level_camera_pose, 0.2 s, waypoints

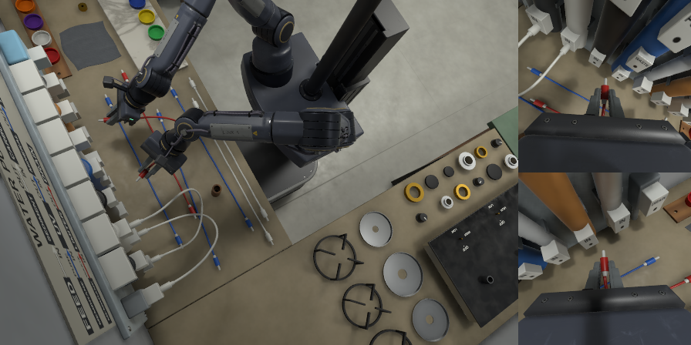R -245 1098 469, -61 77 -18, -12 13 98, 14. L -125 1044 295, -54 77 -35, -76 -27 59, 14. Base. Camera 2087, 18 94 28, 98 -18 0
R439774367439577482488513598014 L469761324446577465424473559014 B500500500

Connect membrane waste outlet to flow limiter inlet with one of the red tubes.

R444776359443577470471515594000 L466760327438575476436469570000
